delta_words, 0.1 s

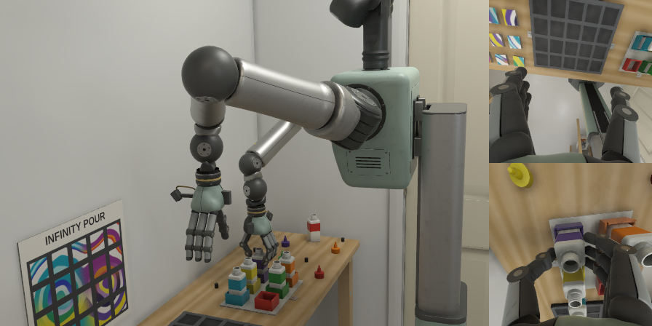R 19 672 1706, 2 100 0, 90 -1 -44, 41, tips 0 -30 144, 23 28 147, 0 29 146, -23 27 146. L -95 450 1244, 0 100 0, 37 0 93, 126, tips 0 76 145, 23 -74 147, 0 -74 147, -23 -74 147. Base. Camera 1575, -1 20 98, 100 4 0

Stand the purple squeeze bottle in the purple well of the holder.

R up 10 open 13t500491500i500508500m500508500r500510500 L right 0 B500500500
